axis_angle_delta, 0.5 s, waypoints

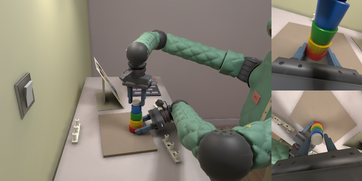R 721 2 155, -1 0 -100, 87 -49 -1, 45. L 719 1 27, 93 5 -37, 5 -100 0, 61. Camera 814 861 597, -9 -91 -41, -100 9 2

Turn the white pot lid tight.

right position: 0.0 0.0 0.0; rotation: 0.11 -0.84 -0.53 0.5; gripper: 3.1
left position: 0.0 0.0 -0.1; rotation: -0.66 0.73 -0.16 0.3; gripper: 5.5
